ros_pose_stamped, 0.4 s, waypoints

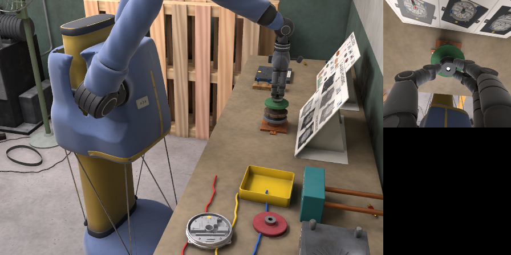R 651 219 165, 0 -1 -100, 28 -96 1, 24, tips 0 -24 176, 15 23 177, -15 24 177. Base. Camera 1079 -1311 820, -42 77 -47, 88 48 -1
pose: {position: {x: 0.6515, y: 0.2194, z: 0.1646}, orientation: {x: 0.990, y: 0.142, z: 0.002, w: 0.003}}
gripper: {position: 0.0244}
thumb: {thumb_x: 0.0000, thumb_y: -0.0236, thumb_z: 0.1755}
index: {index_x: 0.0152, index_y: 0.0228, index_z: 0.1773}
middle: {middle_x: -0.0152, middle_y: 0.0237, middle_z: 0.1775}
base: {forward: 0.0000, left: 0.0000, turn_left: 0.000}

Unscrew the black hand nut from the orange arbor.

pose: {position: {x: 0.6497, y: 0.2185, z: 0.1666}, orientation: {x: 0.845, y: 0.534, z: 0.000, w: 0.001}}
gripper: {position: 0.0100}
thumb: {thumb_x: 0.0000, thumb_y: -0.0065, thumb_z: 0.1686}
index: {index_x: 0.0152, index_y: 0.0104, index_z: 0.1733}
middle: {middle_x: -0.0152, middle_y: 0.0092, middle_z: 0.1726}
base: {forward: 0.0004, left: 0.0004, turn_left: 0.000}
